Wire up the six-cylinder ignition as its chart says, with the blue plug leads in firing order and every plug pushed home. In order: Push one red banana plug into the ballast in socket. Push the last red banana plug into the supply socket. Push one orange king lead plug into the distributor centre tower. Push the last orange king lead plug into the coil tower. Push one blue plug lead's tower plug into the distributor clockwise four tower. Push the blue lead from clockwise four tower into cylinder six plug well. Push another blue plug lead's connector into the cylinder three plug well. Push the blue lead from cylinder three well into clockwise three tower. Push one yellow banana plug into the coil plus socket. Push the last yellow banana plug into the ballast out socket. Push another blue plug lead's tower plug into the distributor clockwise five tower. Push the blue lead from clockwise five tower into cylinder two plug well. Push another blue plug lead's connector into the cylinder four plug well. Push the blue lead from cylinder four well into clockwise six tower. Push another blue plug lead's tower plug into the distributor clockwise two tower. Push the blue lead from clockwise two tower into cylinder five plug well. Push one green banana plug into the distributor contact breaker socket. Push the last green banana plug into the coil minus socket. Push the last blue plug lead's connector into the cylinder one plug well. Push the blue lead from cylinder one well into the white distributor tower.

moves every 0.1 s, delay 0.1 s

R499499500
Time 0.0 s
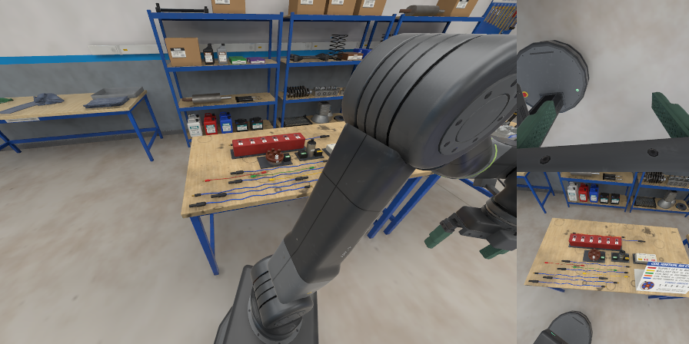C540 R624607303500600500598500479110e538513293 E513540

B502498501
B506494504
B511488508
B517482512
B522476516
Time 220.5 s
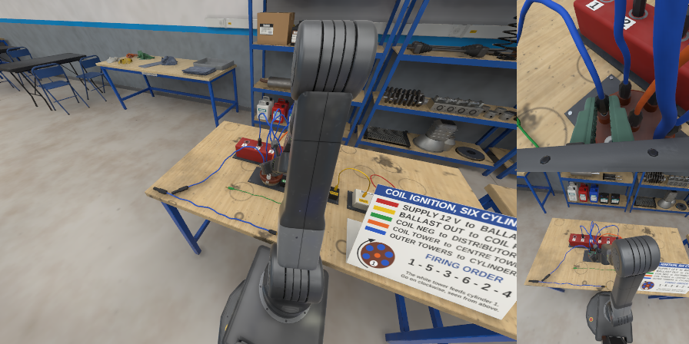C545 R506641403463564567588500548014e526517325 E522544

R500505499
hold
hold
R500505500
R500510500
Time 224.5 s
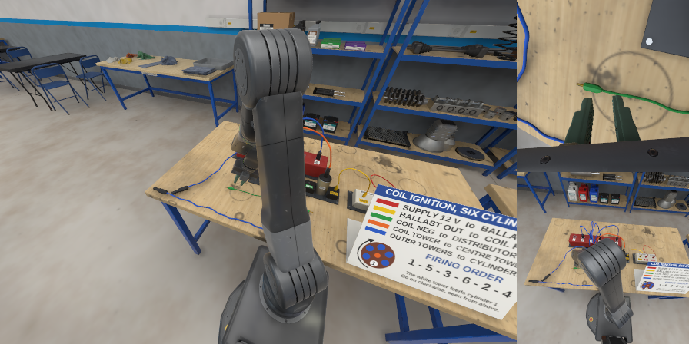C545 R471652385461591512591540487022e502520327 E522544

R459504501488511498500
R460502502488511498500
R461500503487510498500
R463499503487510497500
R464497503487511497500
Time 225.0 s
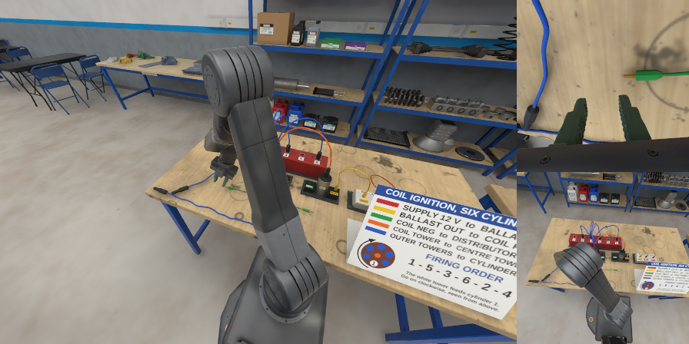C545 R449653387468595497587529461036e489526332 E522544

R465495504487511498500
R467493504487511499500
R469492503487511499500
R470491503487512500500
R472490503487512501500
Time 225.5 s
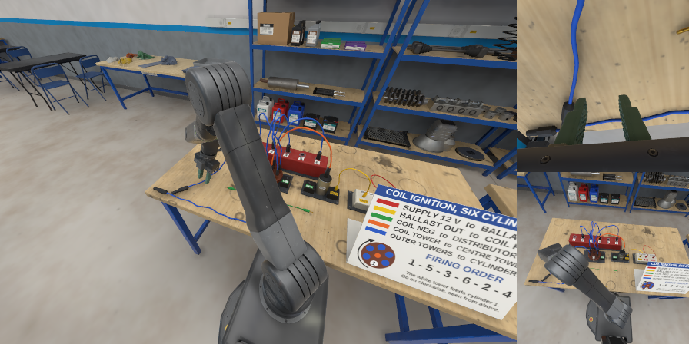C545 R431650389469593480577513437036e480533337 E522544

R475489503487512503500
R477489502488512504500
R482490502489512505500
R487491501491512506500
R492493501492509507500
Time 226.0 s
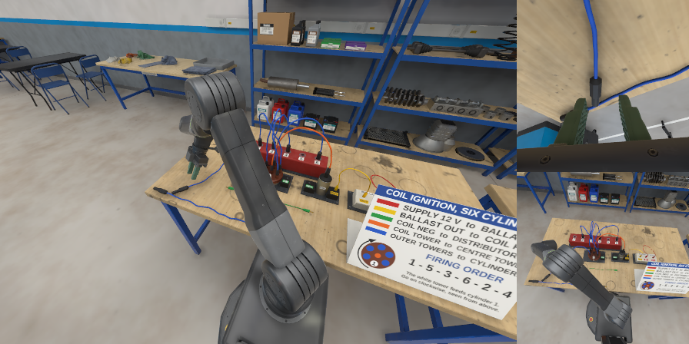C545 R420645390457585469560502420036e479537341 E522544

R496496500494506507500
hold
R500499499499501502500
hold
R501499499
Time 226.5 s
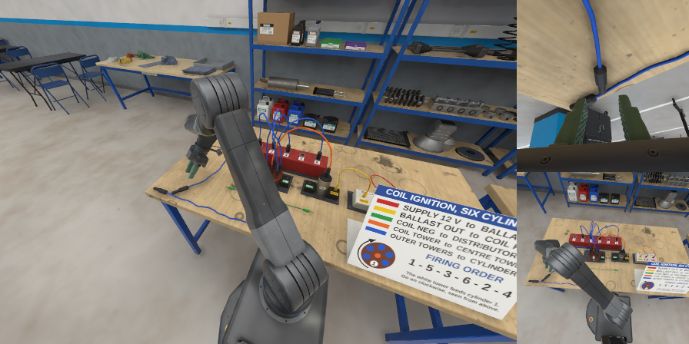C545 R418644390449580467555500417036e480538343 E522544

R500500499
R496508496500500501500
R491517494499501502500
R486524492498501502500
R484526490498501502500
R484524490499501502500
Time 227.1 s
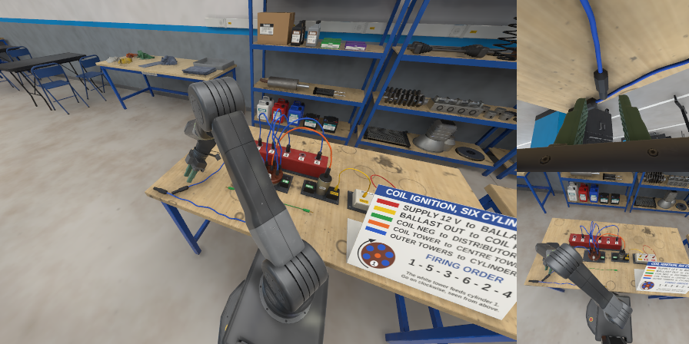C545 R413652388447578466554500416036e475543346 E522544

R487521490
R490516492
R493511495
R497505496
R499501498
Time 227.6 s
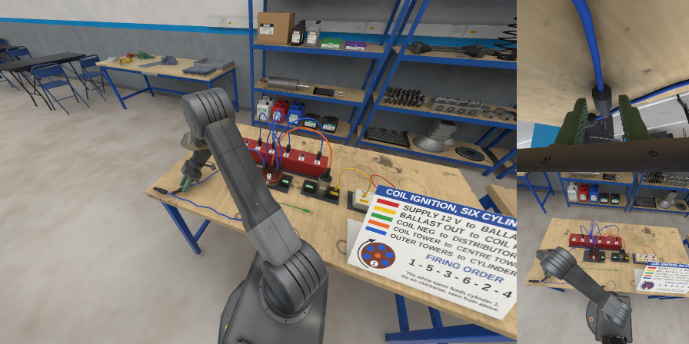C545 R407662384446577465554500416036e470548347 E522544

hold
hold
R501499499500500500465
hold
hold
hold
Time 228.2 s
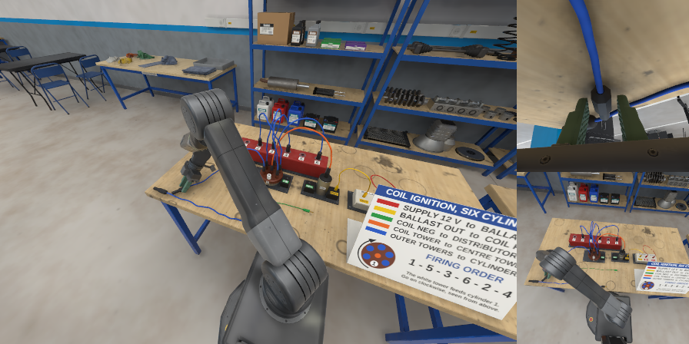C545 R407662384446577466554500416020e470548347 E522544

R501498500
R502495501
R504490502
R507484503
R509480503
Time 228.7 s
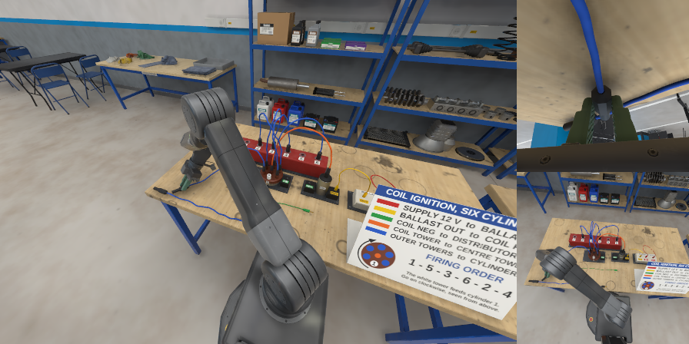C545 R408659385446577466554500416019e472546347 E522544

R507486502
hold
hold
R500499499
hold
